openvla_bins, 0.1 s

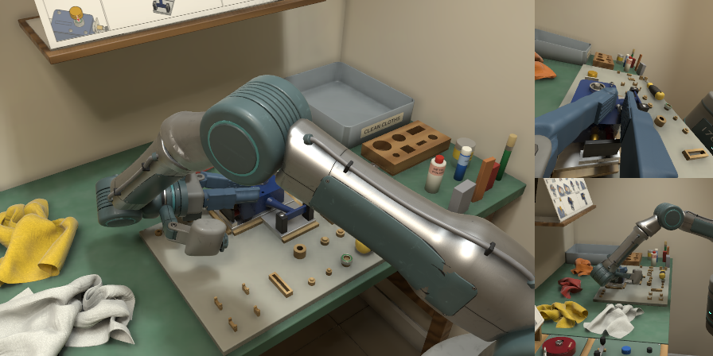R -30 30 956, 92 -5 39, 34 57 -75, 12. Base. Camera 695, 0 -80 -60

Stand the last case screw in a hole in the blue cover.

128 128 128 128 128 128 34 128 128 128
